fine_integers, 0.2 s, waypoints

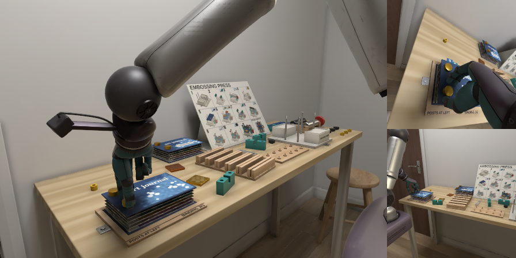R 501 220 69, -1 0 -100, 92 -40 0, 31, tips 15 24 124, 24 70 126, 6 70 125, -10 40 62, -21 39 57. Base. Camera 83 433 298, 71 -67 -21, -69 -72 -3
50058,22006,6878,26270,17221,-130,3070,1495,2411,12424,2393,7011,12575,631,6952,12503,-963,4012,6191,-2125,3932,5728,0,0,0

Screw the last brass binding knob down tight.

49986,21882,6915,20162,24119,-19,3088,1511,2413,12430,2393,7009,12577,628,7001,12484,-965,4012,6353,-2103,3912,5906,6,-10,-1
